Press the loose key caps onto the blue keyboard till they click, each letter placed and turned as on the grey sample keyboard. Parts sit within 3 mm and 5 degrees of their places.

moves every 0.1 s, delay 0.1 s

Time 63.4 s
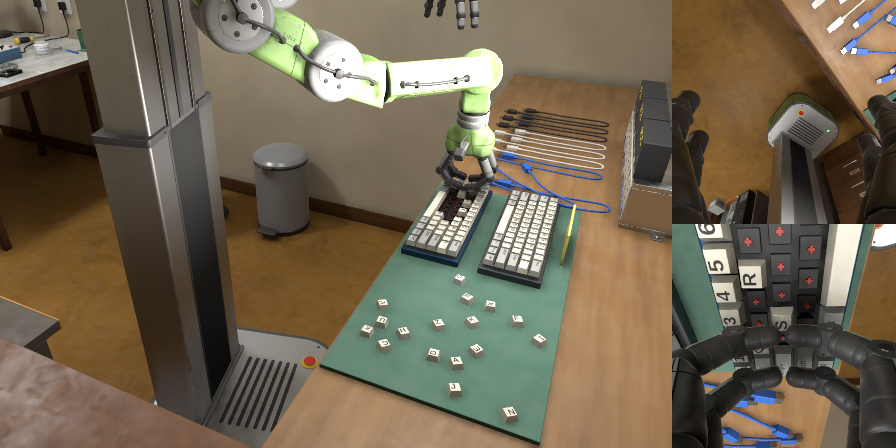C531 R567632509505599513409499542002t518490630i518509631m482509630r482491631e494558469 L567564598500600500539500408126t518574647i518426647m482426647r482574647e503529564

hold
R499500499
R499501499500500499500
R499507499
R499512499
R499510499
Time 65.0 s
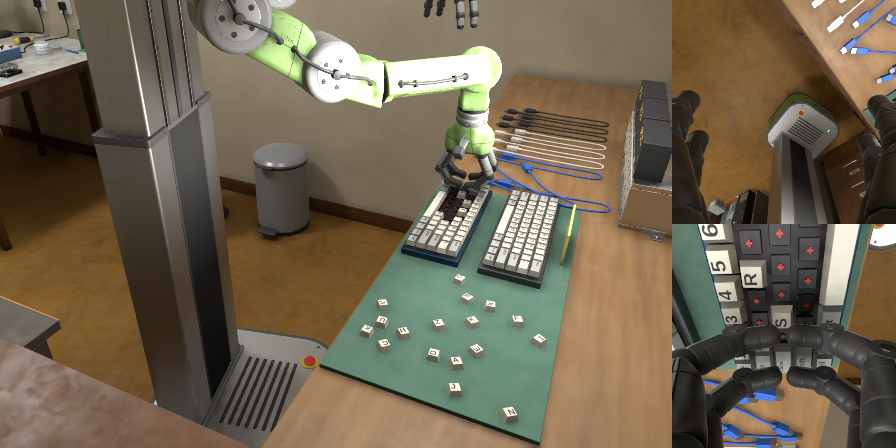C531 R567631509506599513409500542004t518490631i518510630m482509631r482490631e493559469 L567564598500600500539500408126t518574647i518426647m482426647r482574647e503529564

R498496459499509501500
R496497448499510501500m500503500r500497500
R495498443499510501500
R495499442499510500500
R496500443499510500500
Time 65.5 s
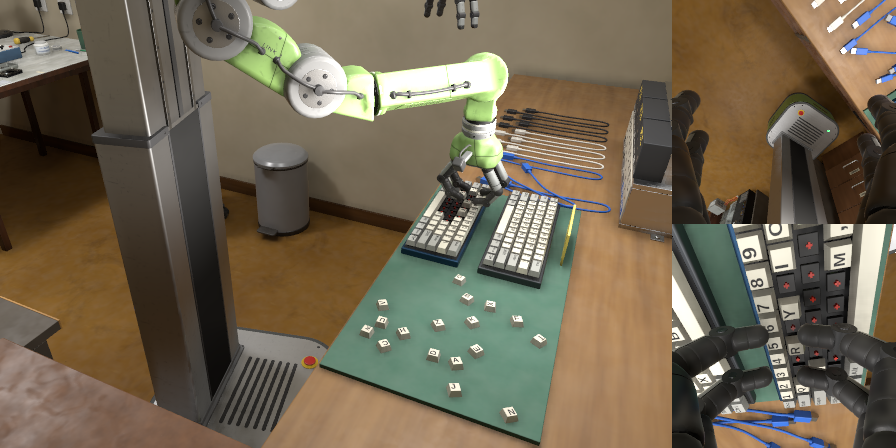C531 R566630487507599510417500556019t518482631i518518630m482517631r482483631e487562460 L567564598500600500539500408126t518574647i518426647m482426647r482574647e503529564

R496501443499510501500
R496501443499510501500
R496502443499510501500
R496501442498510501500
R496501442498510501500
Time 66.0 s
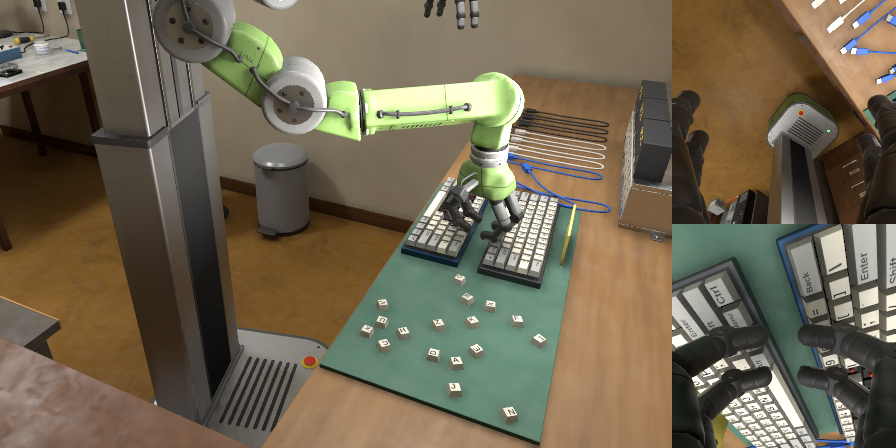C531 R565630458508599508429500570020t518482631i518518630m482518631r482482631e482564450 L567564598500600500539500408126t518574647i518426647m482426647r482574647e503529564

R495502443499510501500
R495502443499510501500
R496502443499510500500
R496503442499510500500
R495503442498510501500
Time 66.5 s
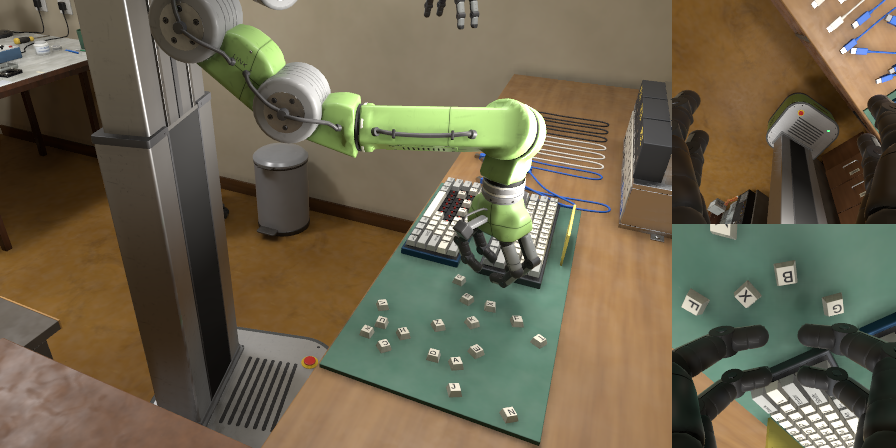C531 R563632428508600506442500582020t518482631i518518630m482518631r482482631e483564442 L567564598500600500539500408126t518574647i518426647m482426647r482574647e503529564

R495503443498510501500
R495503443499510501500
R495504442499510501500
R495504442499510501500
R496504443499510501500
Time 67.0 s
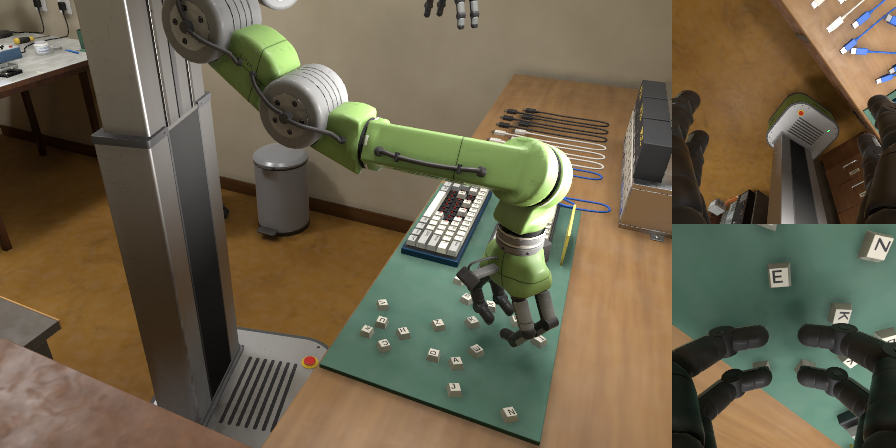C531 R561634398507600504458499591020t518482631i518518630m482518631r482482631e488561430 L567564598500600500539500408126t518574647i518426647m482426647r482574647e503529564

R496504445499510500500
R496504449498509500500
R496505461498510501500
R497505473499509501500
R498504487499506500500
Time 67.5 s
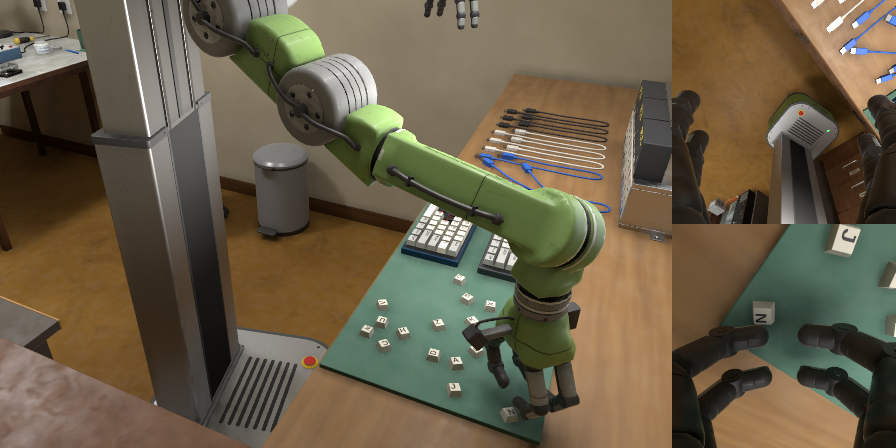C531 R559637371505600502475500597020t518482631i518518630m482518631r482482631e496553414 L567564597500600500539500408126t518574647i518426647m482426647r482574647e503529564

hold
hold
hold
hold
hold
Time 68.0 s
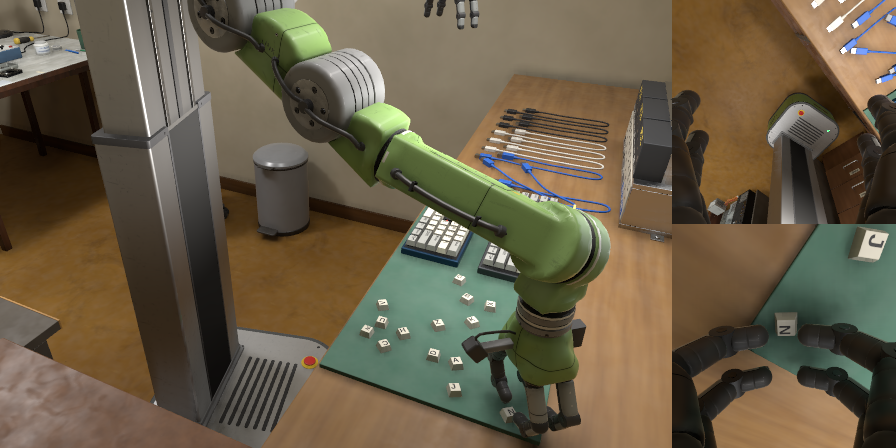C531 R559638368505600501480500598020t518482631i518518630m482518631r482482631e497551412 L567564598500600500539500408126t518574647i518426647m482426647r482574647e503529564

R500499501
hold
R500499501
hold
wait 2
R498503501t500506500i500495500m500495500r500505500
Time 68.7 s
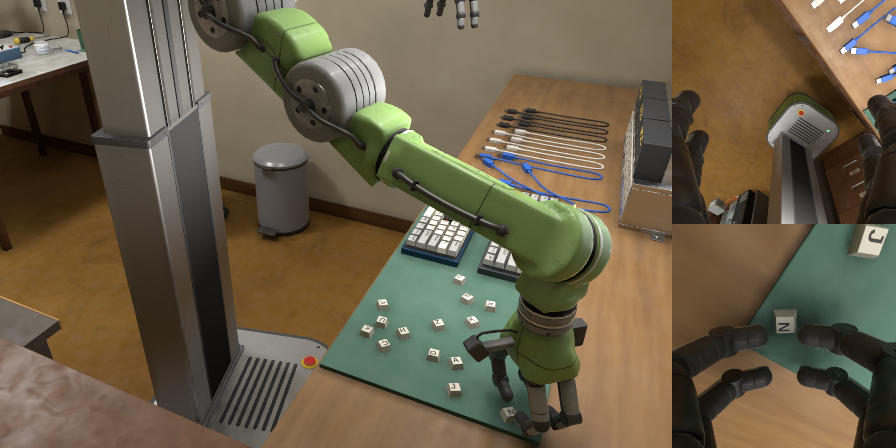C531 R559638368505600501480500598020t518482631i518518630m482518631r482482631e498551412 L567564598500600500539500408126t518574647i518426647m482426647r482574647e503529564

R497506501
Rt500506500i500495500m500495500r500505500
Rt500504500i500495500m500495500r500505500
Rt500498500i500499500m500495500r500505500
Rm500495500r500505500
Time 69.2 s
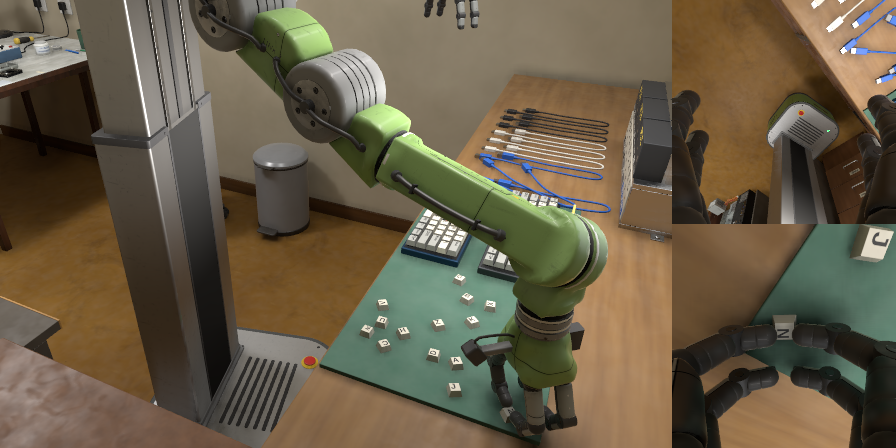C531 R559640368505600501480500598010t518488631i518514631m482512631r482488631e498551412 L567564597500600500539500408126t518574647i518426647m482426647r482574647e503529564

Rm500495500r500505500
Rm500495500r500505500
Rt500503499i500496498m500498498r500503498
Rt500505498i500494498m500497497r500504497
Rt500506500i500495500m500497499r500503499
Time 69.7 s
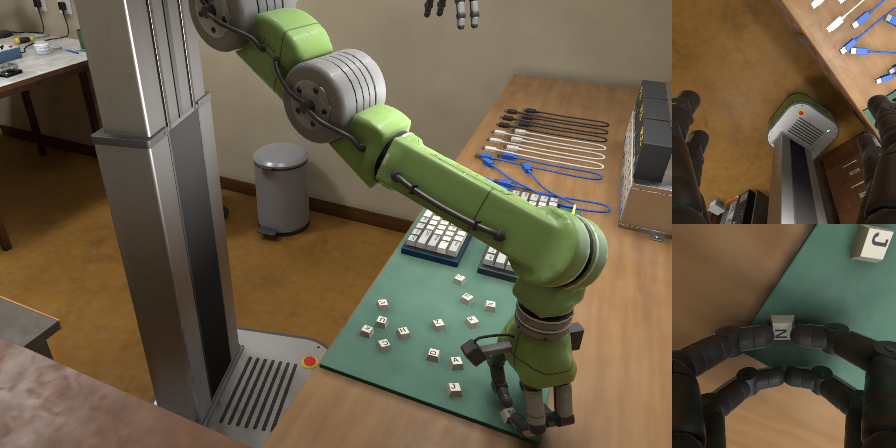C531 R559640368505600501480500598010t518487630i518512630m482507631r482493631e498551412 L567564597500600500539500408126t518574647i518426647m482426647r482574647e503529564

Rt500502499i500498499m500497499r500503499
Rt500503498i500496497m500495498r500505498
Ri500495496
R499497500i500495497
R499494500
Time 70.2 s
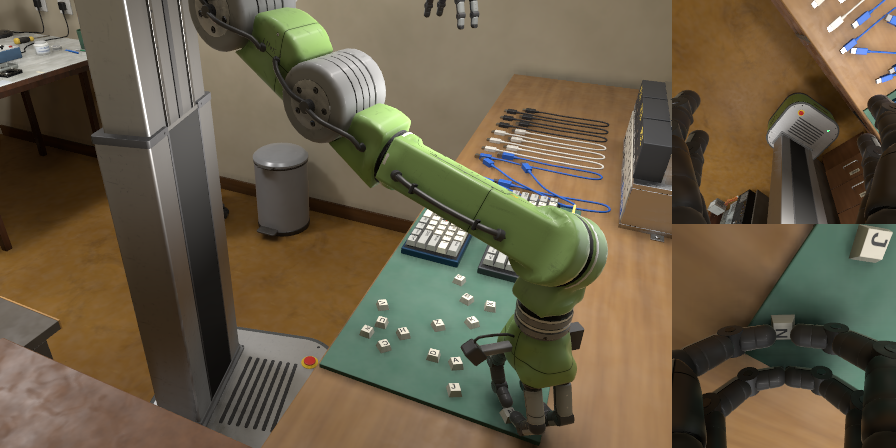C531 R559640368505600501480500598009t518487631i518512631m482506630r482494631e498551412 L567564598500600500539500408126t518574647i518426647m482426647r482574647e503529564

R499492500
R499491501
R499493501
hold
hold
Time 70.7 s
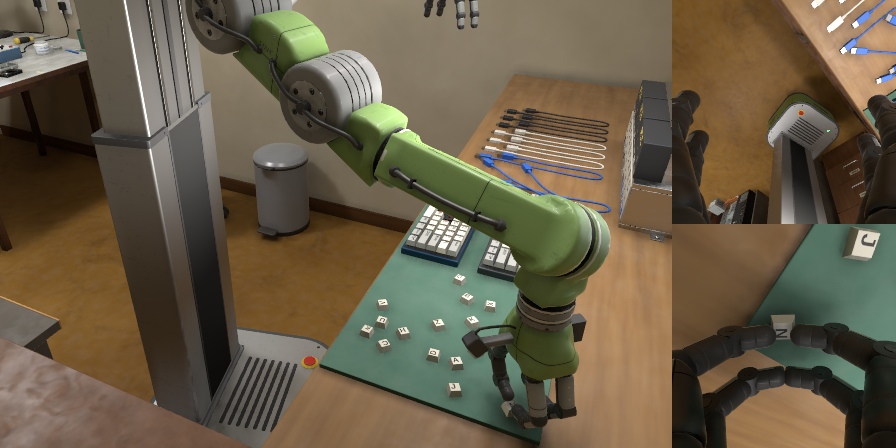C531 R559637368505600501480500598009t518487631i518512631m482506630r482494631e497552413 L567564598500600500539500408126t518574647i518426647m482426647r482574647e503529564

hold
R499496512500495500500
R498493526500491500500
R497492541500489500500
R497491550500489500500
R497492555500489500500
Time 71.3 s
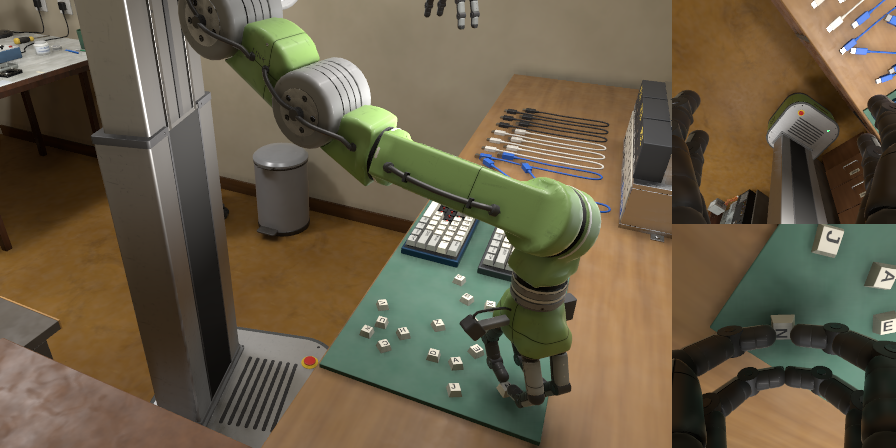C531 R559635377505600501470501595009t518487631i518512631m482506630r482494631e493556420 L567564597500600500539500408126t518574647i518426647m482426647r482574647e503529564

R497494556501489500500
R498496556501489501500
R498496555501489501500
R497496555501489500500
R496496555501489500500
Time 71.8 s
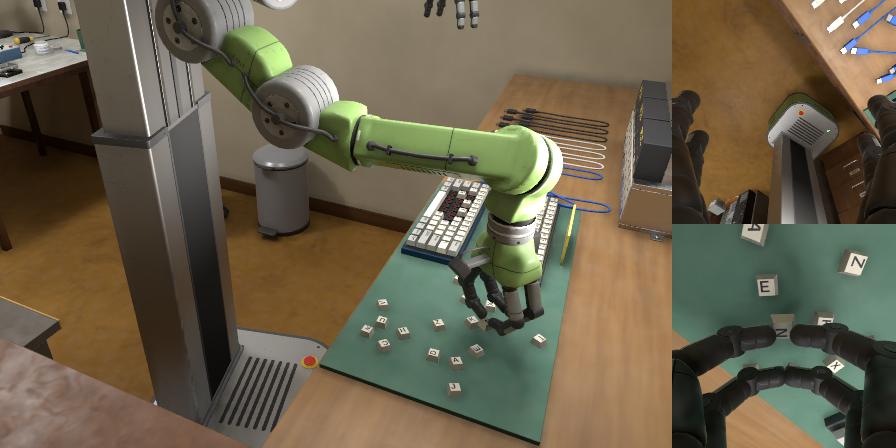C531 R558631406505600502452501588009t518487631i518512631m482506630r482494631e484563435 L567564598500600500539500408126t518574647i518426647m482426647r482574647e503529564

R497496555501489500500
R497496555500489500500
R496497555501489500500
R497497554501489500500
R497498554501489500500
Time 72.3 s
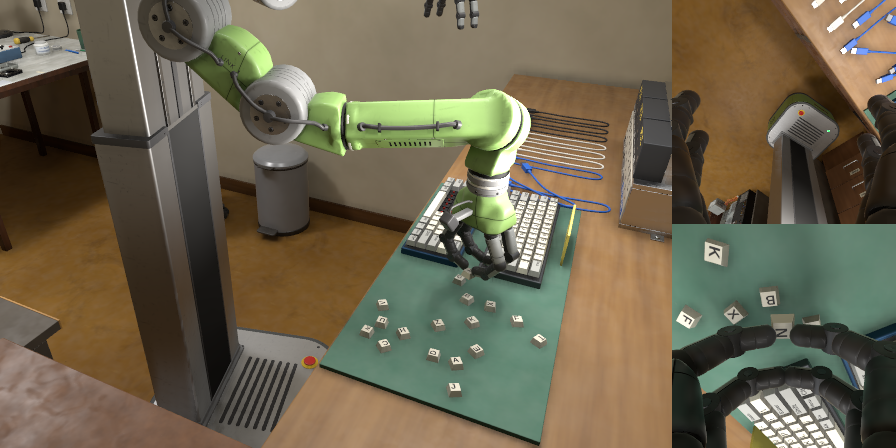C531 R556629434505600502436501577009t518487631i518512630m482506630r482494631e477566445 L567564598500600500539500408126t518574647i518426647m482426647r482574647e503529564

R497498554501490500500
R497498554501490500500
R497499553501489500500
R496499553501489500500
R496499553501489500500
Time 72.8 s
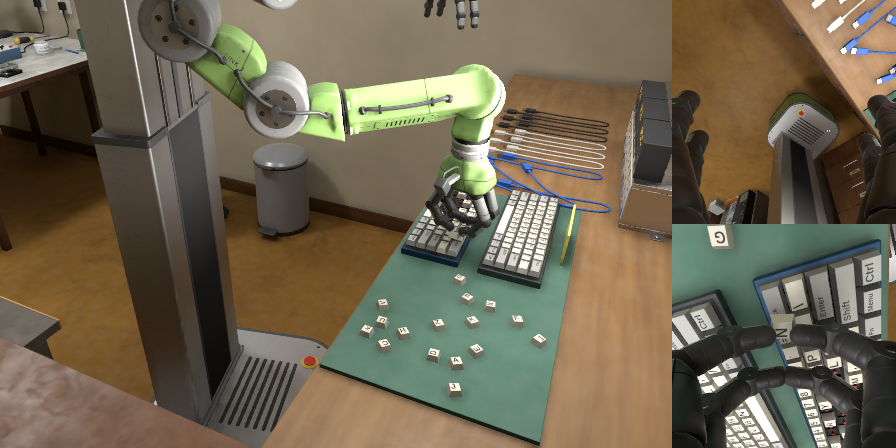C531 R555629463504600503422501563009t518487631i518512630m482506630r482494631e476566452 L567564598500600500539500408126t518574647i518426647m482426647r482574647e503529564

R497500552501489500500
R497501548501489500500
R497502537501489499500
R497504524501490499500
R498508511501494500500
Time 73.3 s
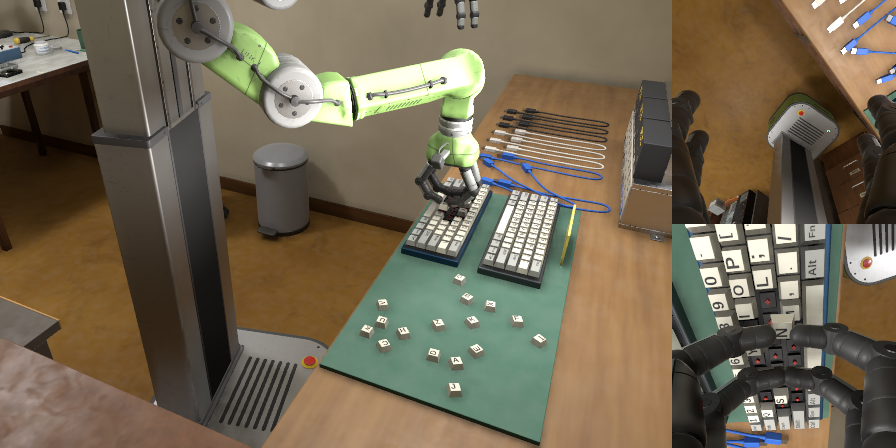C531 R554629488503600504412501547009t518487631i518512630m482506630r482494631e479565460 L567564598500600500539500408126t518574647i518426647m482426647r482574647e503529564

R498511503
R498509499
R499503499
hold
hold
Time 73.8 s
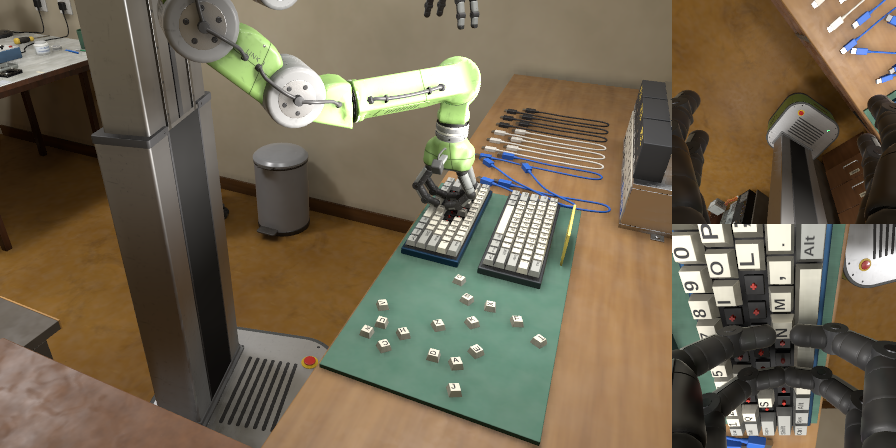C531 R553633491503600505409500542009t518487631i518512630m482506630r482494631e480566461 L567564598500600500539500408126t518574647i518426647m482426647r482574647e503529564

hold
hold
hold
R498499498
hold
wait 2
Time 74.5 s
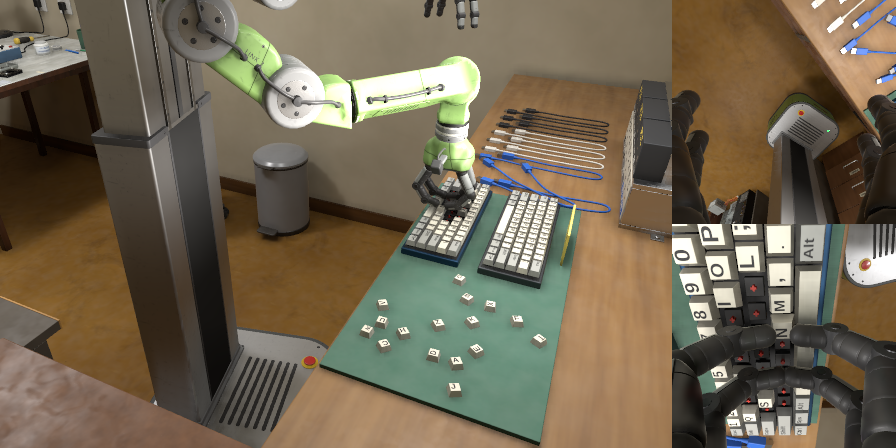C531 R553633491503600505409500542009t518487631i518512630m482506630r482494631e479566461 L567564598500600500539500408126t518574647i518426647m482426647r482574647e503529564

R500500499502500499500t500501499i500498499m500498499r500502499
R500500499503501498500t500501500i500499500m500499500r500501500
R500500499502501498500t500499500i500501500m500501500r500499500
Rt500498500i500502500m500502500r500498500
Rt500497500i500503500m500503500r500497500
Rt500496500i500504500m500508500r500492500
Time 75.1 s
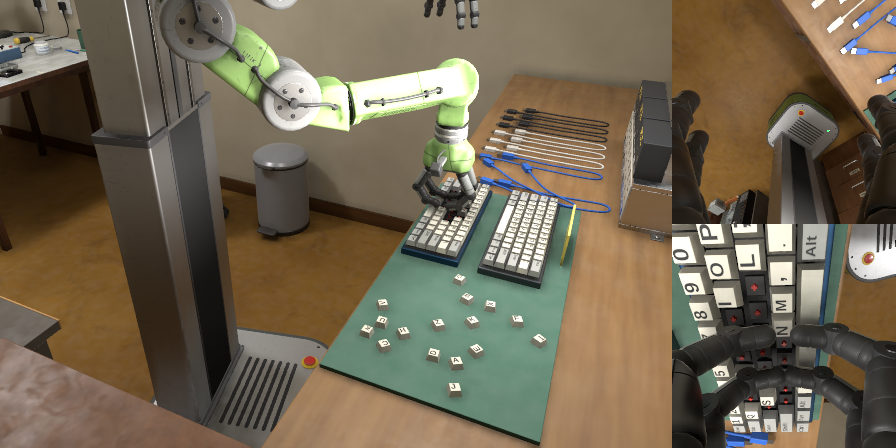C531 R554633491505600507410501543010t518487631i518513631m482508631r482493631e478567460 L567564598500600500539500408126t518574647i518426647m482426647r482574647e503529564

Rt500499500i500502500m500507500
hold
Rt500505500i500497500m500496500r500503500
R499496499t500507500i500495500r500505499
R499493499501500500500i500495500
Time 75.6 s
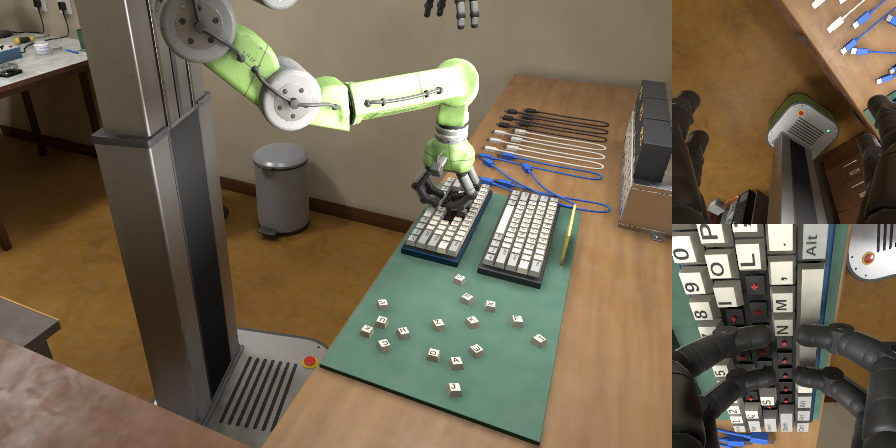C531 R554633491505600507410501543014t518485631i518515631m482514631r482486631e478567460 L567564598500600500539500408126t518574647i518426647m482426647r482574647e503529564

R499493500503500499500t500500499i500499499m500499499r500502499
R499496501505499498500t500501499i500496498m500496498r500505498
R499499500504499499500t500501500i500498500m500499500r500501500
Rt500501500i500497500m500497499r500502499
R499501499t500503499i500495498m500495498r500504498
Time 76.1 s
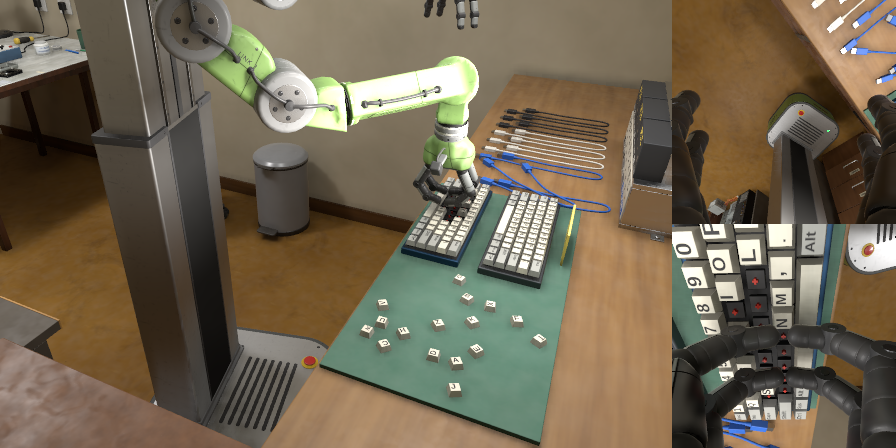C531 R554631491506599512409500542004t518490630i518510629m482508630r482492630e477567459 L567564598500600500539500408126t518574647i518426647m482426647r482574647e503529564

Rt500500501i500500501m500501501r500498501
R499501500t500500501i500501501m500502501r500498501
R499501500
hold
hold
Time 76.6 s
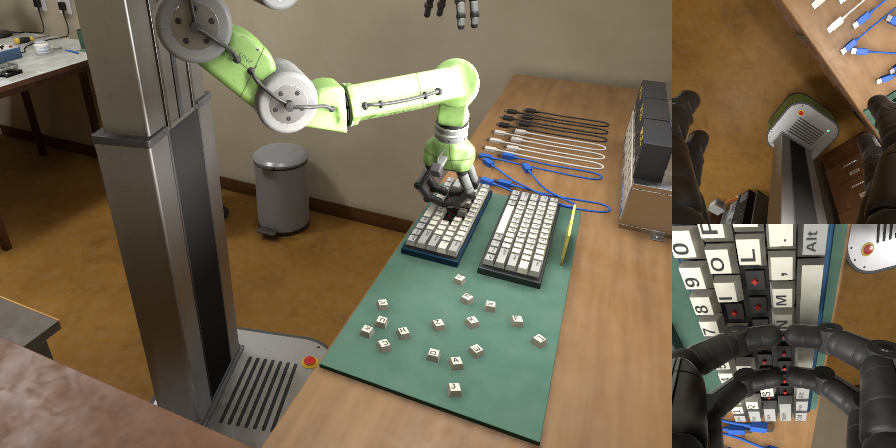C531 R554632492506599512409500542002t518491631i518509630m482508631r482491630e477567459 L567564598500600500539500408126t518574647i518426647m482426647r482574647e503529564

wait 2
R499500499
R499507499501501500500
R499512499
R498510499
R497507498
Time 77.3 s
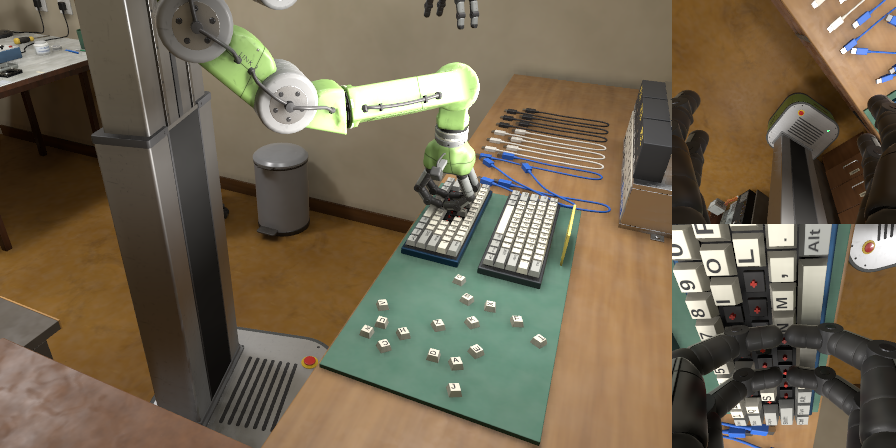C531 R554634492506599513410500543001t518492629i518509629m482509631r482491630e477567459 L567564598500600500539500408126t518574647i518426647m482426647r482574647e503529564

R497498498t500498502
R497490498t500498503i500501503
R498489499t500498502i500501502
Rt500499500i500500501
Rt500500499i500499499
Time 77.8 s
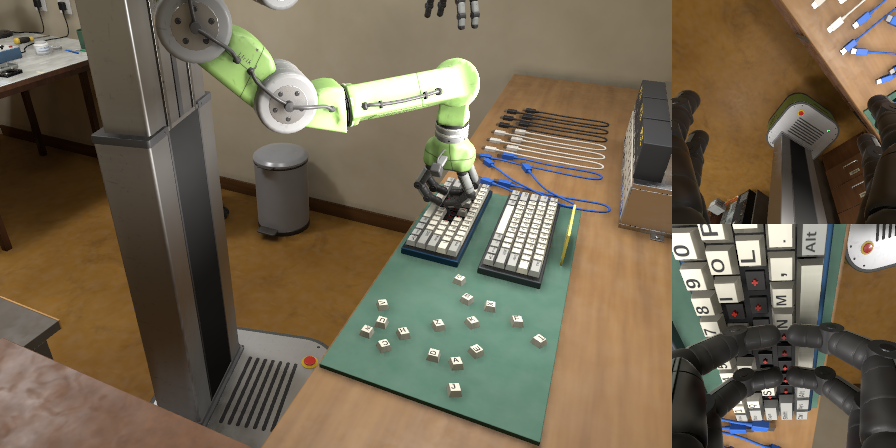C531 R554631491506599513410500543004t518490631i518510631m482509631r482491630e477567458 L567564598500600500539500408126t518574647i518426647m482426647r482574647e503529564

Rt500501499
R499499497500499500500t500498500i500502499m500503500r500497500
R497497488499495500500t500492500i500508500m500509500r500491500
R494496475499491500500i500509500
R490496460499488500500
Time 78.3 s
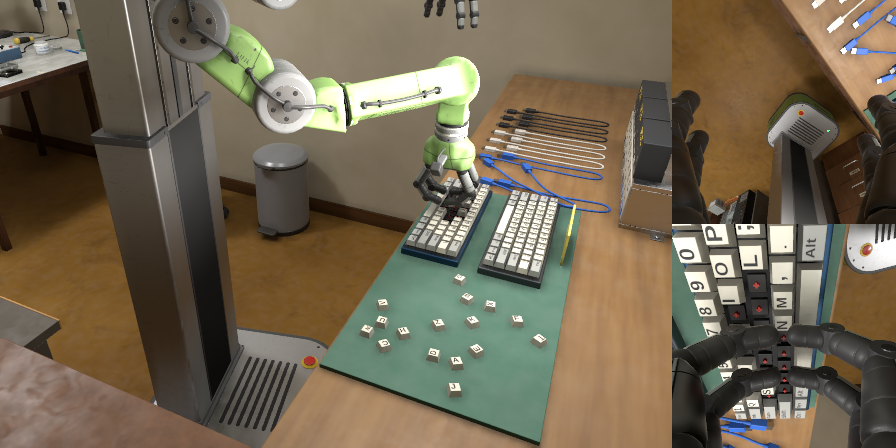C531 R553631490506599513408500540008t518488631i518511631m482511631r482488630e476567458 L567564598500600500539500408126t518574647i518426647m482426647r482574647e503529564

R488498450498488500500i500503500
R487500445498488501500
R487502444498488501500
R488503444498488501500
R488504444498488500500
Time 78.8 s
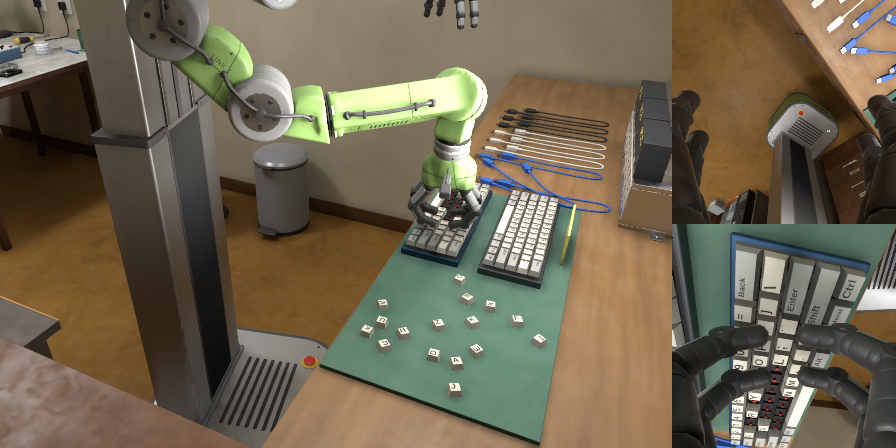C531 R548630465503599512402500520020t518482631i518518631m482518631r482482630e469568451 L567564598500600500539500408126t518574647i518426647m482426647r482574647e503529564

R488504444498488500500
R487506444497488500500
R487507444497488500500
R487508444497488500500
R488509445497488500500
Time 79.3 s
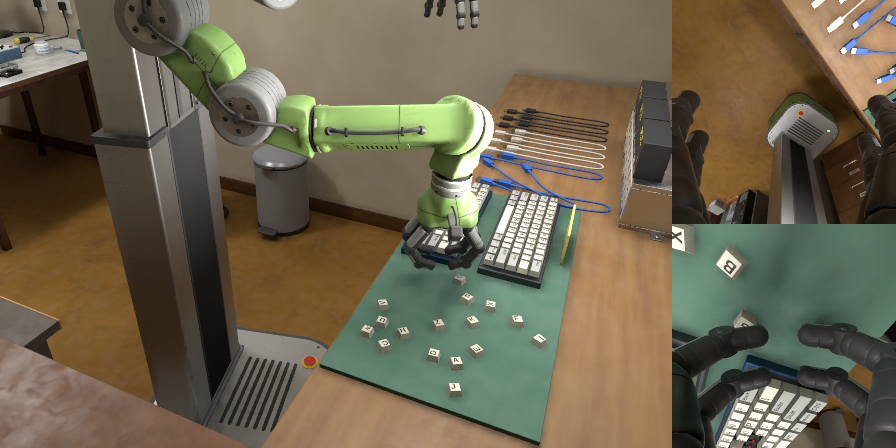C531 R542633436500600509400501498020t518482631i518518631m482518631r482482630e466567446 L567564598500600500539500408126t518574647i518426647m482426647r482574647e503529564

R488510449498488500500
R490510460498488500500
R493508474497489500500
R496505487498493500500
hold
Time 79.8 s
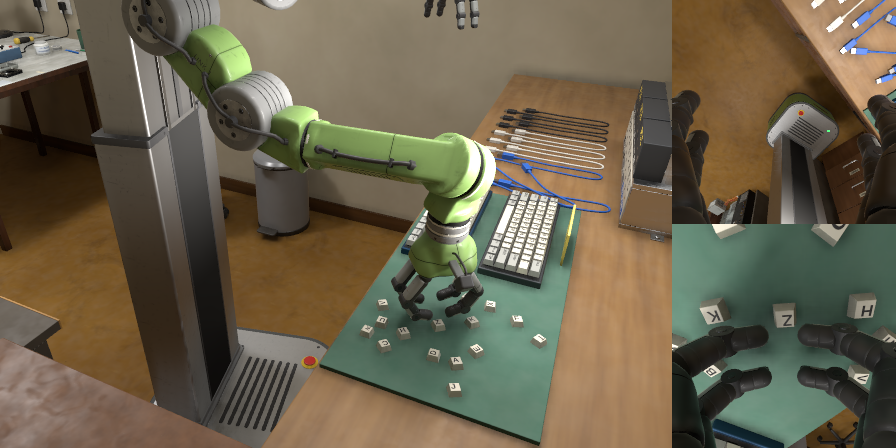C531 R537638414499600506403500477020t518482631i518518631m482518631r482482630e468567441 L567564598500600500539500408126t518574647i518426647m482426647r482574647e503529564

hold
R499499500499500500500
hold
hold
R500503500t500504500i500497500m500497500r500503500
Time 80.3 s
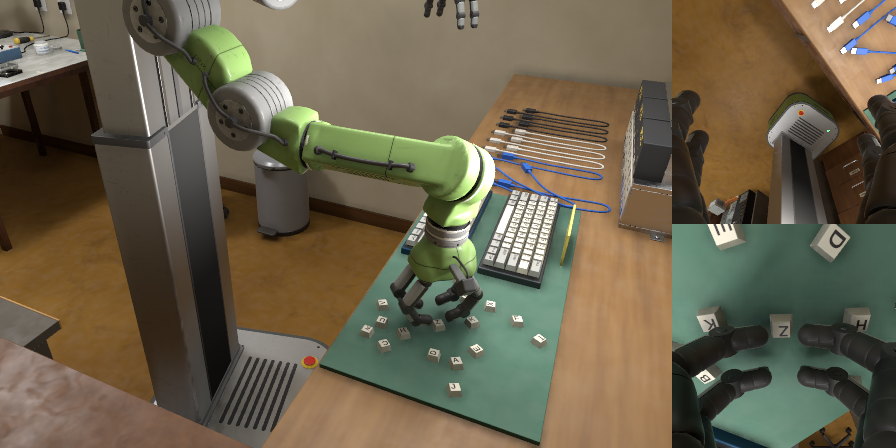C531 R537638413499600505403500475020t518482631i518518631m482518631r482482630e468567441 L567564598500600500539500408126t518574647i518426647m482426647r482574647e503529564

R500506500t500506500i500495500m500495500r500505500
R499505500t500506500i500495500m500495500
Rt500504500i500495500m500495500r500505500
Rt500501500i500498500m500495500r500505500
R499500500t500498500i500500499m500495500r500505500
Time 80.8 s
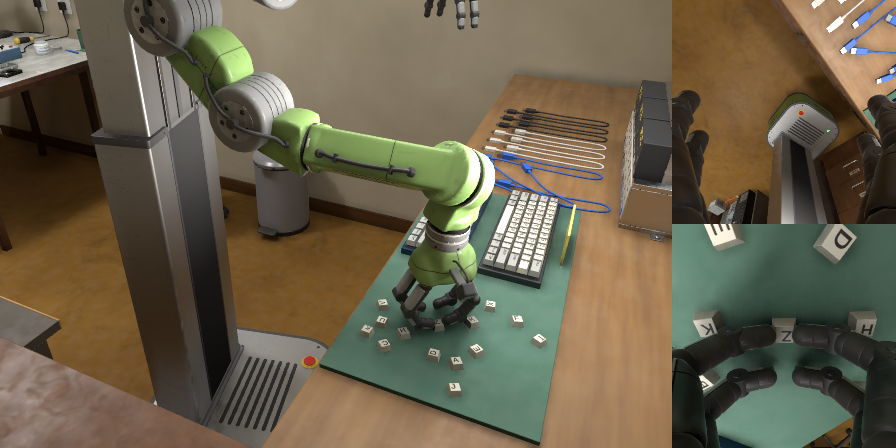C531 R537640413499600505403500475010t518488631i518514631m482513631r482487630e468567441 L567564598500600500539500408126t518574647i518426647m482426647r482574647e503529564

Ri500500499m500495500r500505500
Rm500495500r500505500
Rm500495500r500505500
Rt500503499i500497499m500498499r500502499
Rt500505498i500495498m500496497r500503497
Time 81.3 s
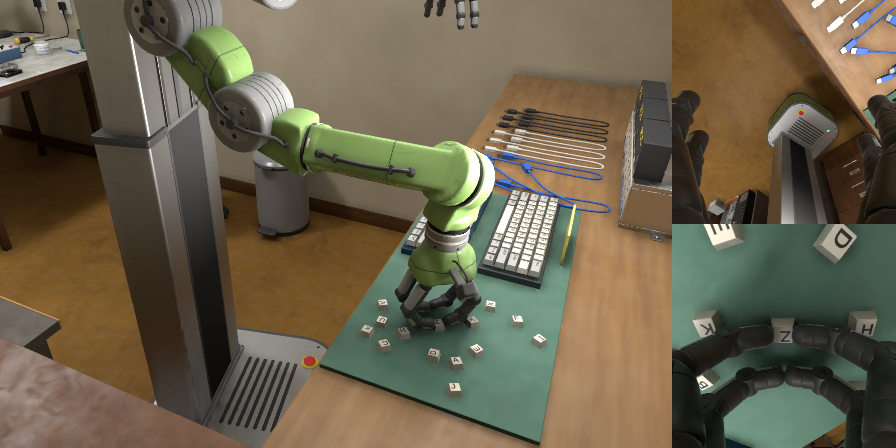C531 R537640413499600505403500475012t518486631i518514630m482507631r482493631e468567441 L567564598500600500539500408126t518574647i518426647m482426647r482574647e503529564

Rr500503497
Ri500495498
hold
R499497499
R499494499
R499492500
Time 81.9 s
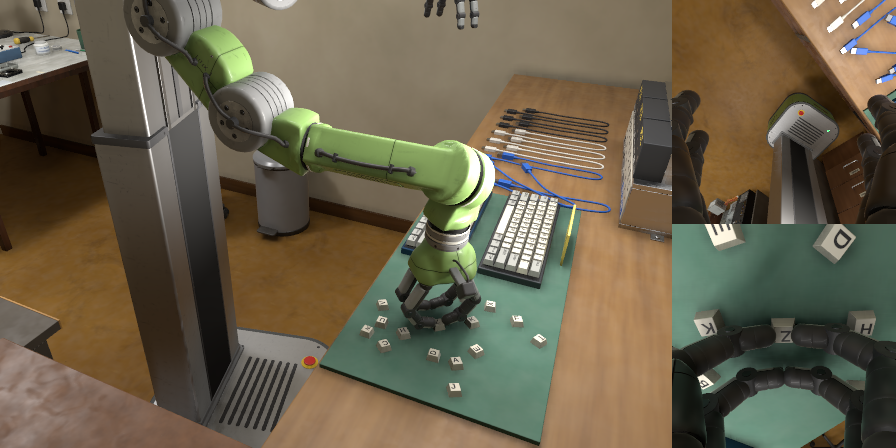C531 R537639413499600505403500475010t518487631i518513631m482506630r482493630e468567441 L567564598500600500539500408126t518574647i518426647m482426647r482574647e503529564

R499492500
R499494500
hold
hold
hold
R502497506500507500500
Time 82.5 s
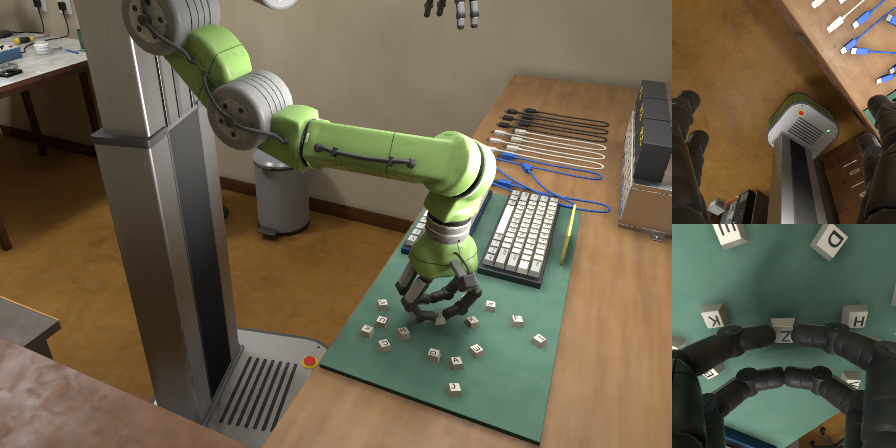C531 R537637413499600505403500475010t518487631i518513631m482506630r482493630e468567441 L567564598500600500539500408126t518574647i518426647m482426647r482574647e503529564

R505494515500515500500
R508493524500519500500
R508494529500520500500
R509494532501520500500
R510495532501520500500
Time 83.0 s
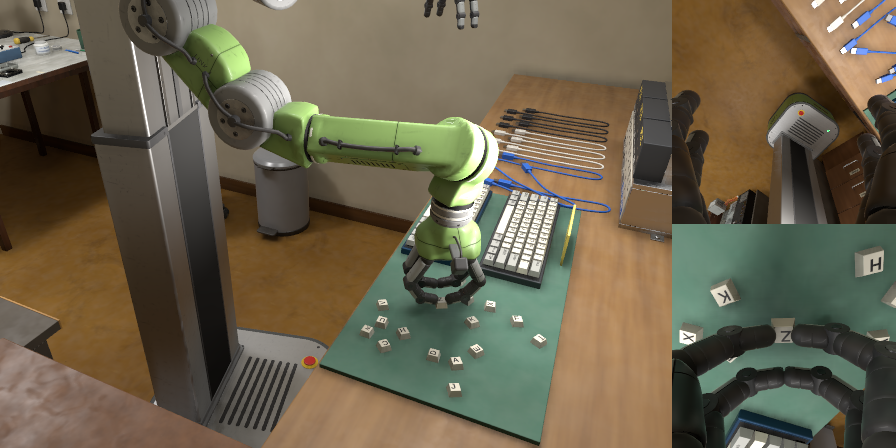C531 R540634421500600505400500499010t518487631i518513631m482506630r482493630e467567443 L567564598500600500539500408126t518574647i518426647m482426647r482574647e503529564

R510495531501520500500
R509495531501519500500
R510494531501519499500
R510495531500519499500
R509495530500520500500
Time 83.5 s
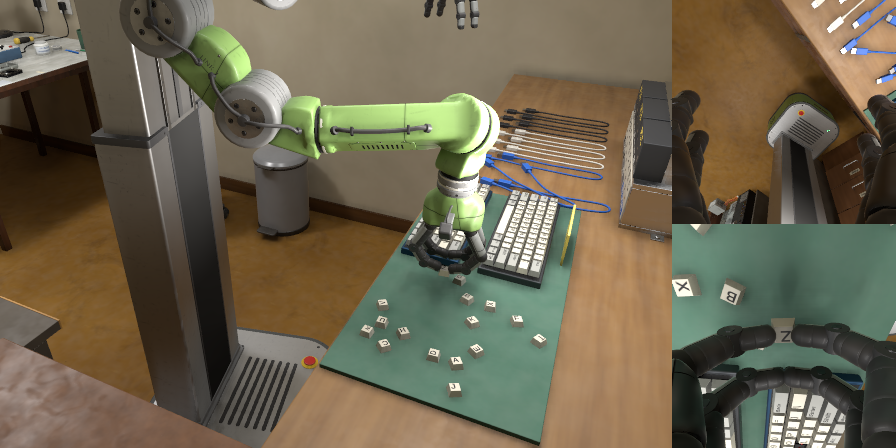C531 R546632438502600505406500534010t518487631i518513631m482506630r482493630e468568447 L567564598500600500539500408126t518574647i518426647m482426647r482574647e503529564

R509495530501520500500
R509496530501519500500
R509498529501519500500
R509498529501520500500
R509498529501520500500
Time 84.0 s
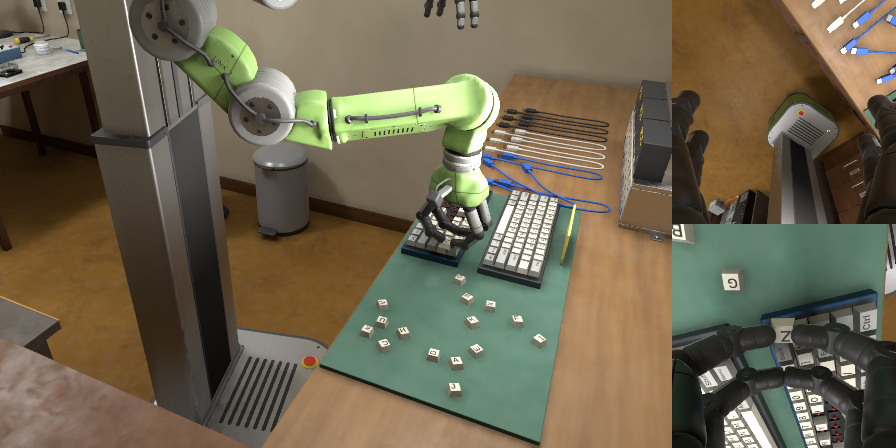C531 R551630454503600504423500564010t518487631i518513631m482506630r482493630e472568450 L567564598500600500539500408126t518574647i518426647m482426647r482574647e503529564

R508498529501519500500
R508498529501519500500
R508498529500519499500
R508498529500520499500
R508498529501520500500
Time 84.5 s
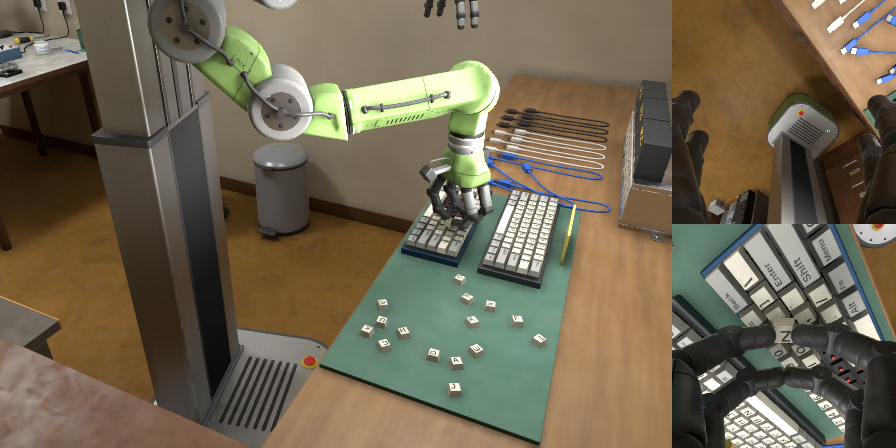C531 R556629470504600503450500587010t518487631i518513631m482506630r482493630e477568454 L567564598500600500539500408126t518574647i518426647m482426647r482574647e503529564

R508498529501519500500
R507498528501519500500
R506499528501519500500
R507498528501520499500
R507499529501520499500
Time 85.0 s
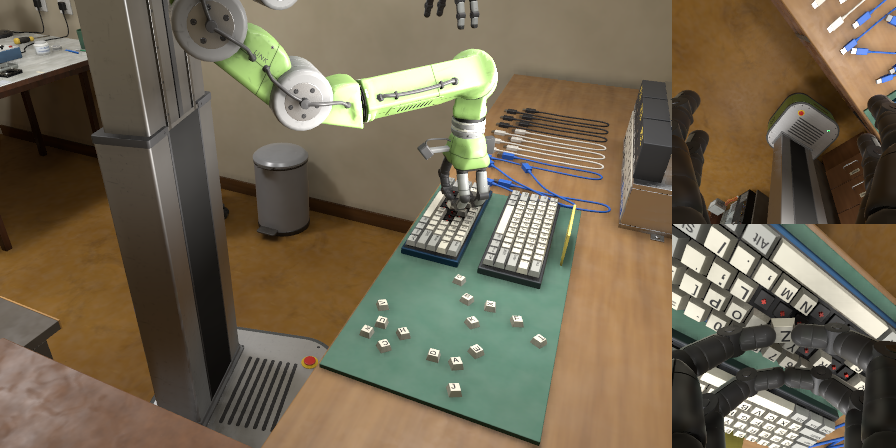C531 R560629485505600502484499599010t518487631i518513631m482506630r482493630e484566460 L567564598500600500539500408126t518574647i518426647m482426647r482574647e503529564

R507499529501519500500
R506499528501519500500
R506500527500519499500
R505501525500519499500
R503501519501520500500
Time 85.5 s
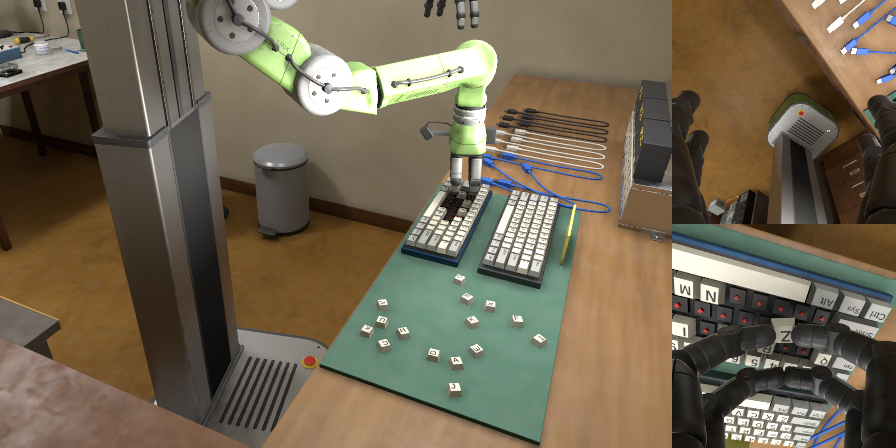C531 R564629500506600500519499598010t518487631i518513631m482506630r482493630e490563468 L567564598500600500539500408126t518574647i518426647m482426647r482574647e503529564

R501503511501519500500
R499508505501512500500
R499510501
R499508499
hold
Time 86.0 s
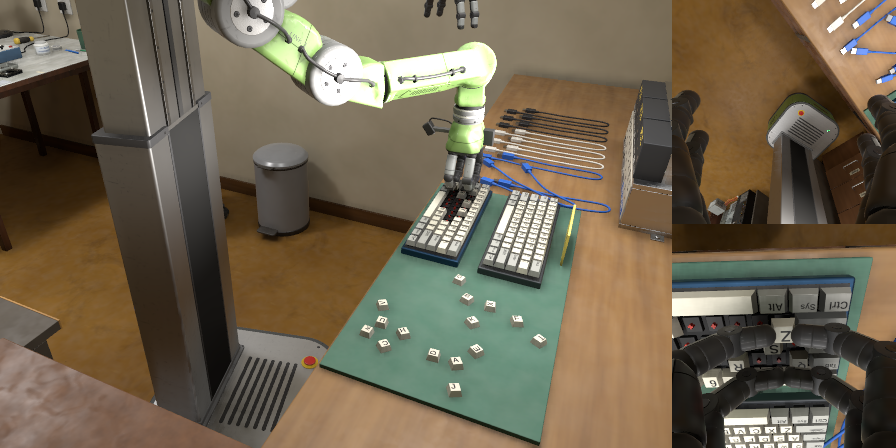C531 R565633506505600499543499590010t518487631i518513631m482506630r482493630e494561472 L567564598500600500539500408126t518574647i518426647m482426647r482574647e503529564

hold
hold
R499499499499500499500t500502499i500497499m500498499r500502499
R499500499499499498500t500501500i500499500m500499500r500501500
Rt500499500i500501500m500501500r500499500
Rt500498500i500502500m500502500r500498500
